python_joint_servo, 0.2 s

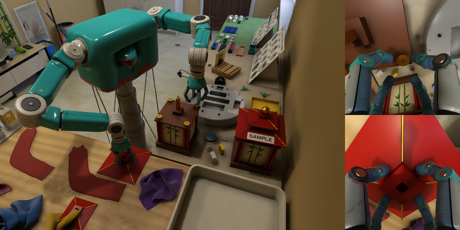R joints 50 73 -75 116 71 -68 37, 366 -342 38, 0 0 -100, 94 34 0, 57, tips 0 -35 123, 36 0 123, 0 36 124, -35 0 123. L joints 95 20 -78 64 -84 87 -156, 513 5 229, 0 0 -100, -77 64 0, 43, tips 0 28 123, 28 0 123, 0 -28 123, -28 0 123. Torso joints 450. Base. Camera 967 -697 872, -49 57 -66, 78 63 -2
right.servo_j([0.881, 1.279, -1.301, 2.028, 1.239, -1.184, 0.643])
right.gripper.move(0.057)
right.move_thumb(0.000, -0.035, 0.123)
right.move_index(0.036, 0.000, 0.123)
right.move_middle(0.000, 0.036, 0.124)
right.move_ring(-0.035, 0.000, 0.123)
left.servo_j([1.665, 0.342, -1.355, 1.123, -1.464, 1.527, -2.727])
left.gripper.move(0.043)
left.move_thumb(0.000, 0.028, 0.123)
left.move_index(0.028, 0.000, 0.123)
left.move_middle(0.000, -0.028, 0.123)
left.move_ring(-0.028, 0.000, 0.123)
torso.move(0.450)
base.move(0.000, 0.000, 0.000)

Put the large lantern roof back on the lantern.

right.gripper.move(0.047)
right.move_thumb(0.000, -0.030, 0.123)
right.move_index(0.031, 0.000, 0.123)
right.move_middle(0.000, 0.030, 0.124)
right.move_ring(-0.030, 0.000, 0.123)
left.gripper.move(0.042)
left.move_index(0.029, 0.000, 0.123)
base.move(0.000, 0.000, 0.001)
